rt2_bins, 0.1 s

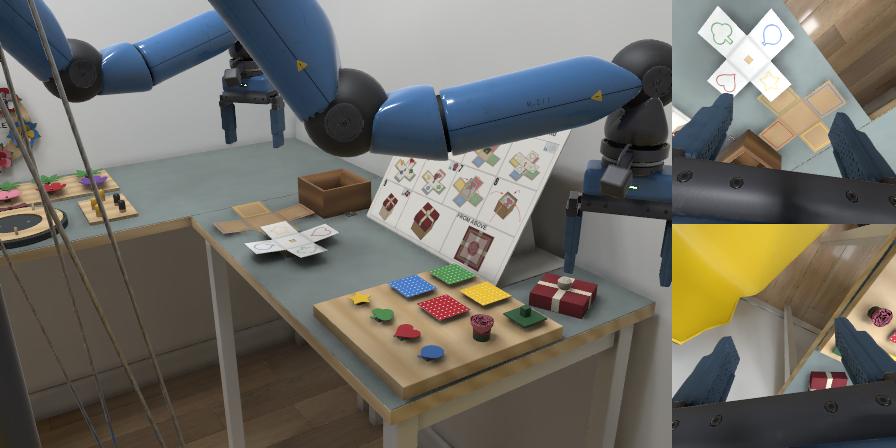R 242 -704 192, 0 0 -100, 0 100 0, 94. L 540 -47 227, 0 0 -100, 0 100 0, 94. Base. Camera -519 -670 533, 85 37 -37, 38 -92 -3

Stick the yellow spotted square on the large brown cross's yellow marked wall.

0 128 128 128 128 128 128 0 128 128 128 128 128 128 0 139 139 122
